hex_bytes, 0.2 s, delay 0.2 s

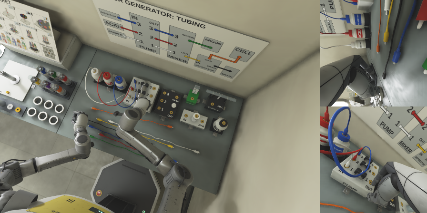R -96 1123 259, 7 100 -3, 41 0 91, 12, tips 15 31 134, 17 71 135, 7 47 81, -11 44 72. L -500 1182 217, -76 58 29, -36 0 -93, 14, tips 15 -30 134, 16 -72 135, 7 -47 80, -11 -43 72. Base. Camera 1231, 0 97 23, 100 0 0

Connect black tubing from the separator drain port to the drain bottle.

6C667696979F5A77B8E1E800800800800800800800800800800800800800800800800800800DCD800800800800800800800800800800800800800800800
